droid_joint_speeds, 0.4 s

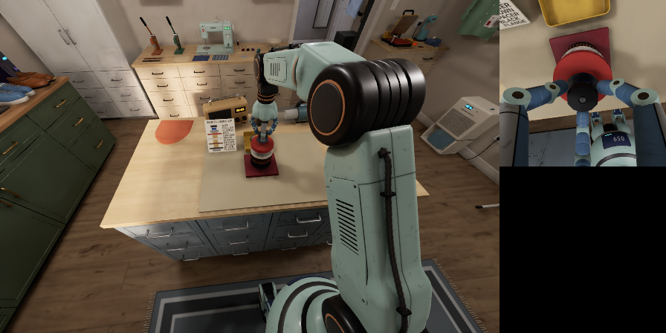R joints -9 31 72 -1 71 140, 572 89 218, 0 0 -100, -66 -75 0, 42, tips 0 -30 146, 25 15 146, -25 15 146. Torso joints 300. Base. Head -6 51. Camera 46 202 667, 62 -7 -78, -11 -99 0

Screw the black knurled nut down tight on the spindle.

[0.00, 0.00, 0.00, 0.00, 0.00, -2.02, 0.69, 0.000, 0.000, 0.000, 0.003, 0.002, 0.000, -0.002, 0.002, 0.000, 0.000, 0.000, 0.000, 0.000, 0.00, 0.00]
